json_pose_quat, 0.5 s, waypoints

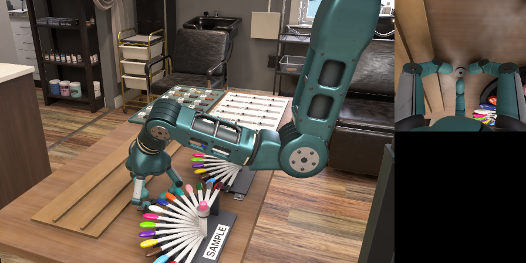R 437 -25 902, -1 -1 -100, -78 62 0, 32, tips 0 -24 137, 21 12 136, -21 12 136. Base. Camera 208 641 1401, 16 -90 -42, -98 -18 0
{"arm": {"position": [0.437, -0.025, 0.902], "rotation": [0.004, 0.436, -0.900, 0.002], "gripper": 0.032, "thumb": [0.000, -0.024, 0.137], "index": [0.021, 0.012, 0.136], "middle": [-0.021, 0.012, 0.136]}, "base": [0.000, 0.000, 0.000]}

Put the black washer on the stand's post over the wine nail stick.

{"arm": {"position": [0.437, -0.025, 0.897], "rotation": [0.002, 0.430, -0.903, 0.002], "gripper": 0.026, "thumb": [0.000, -0.019, 0.136], "index": [0.017, 0.010, 0.136], "middle": [-0.017, 0.010, 0.136]}}
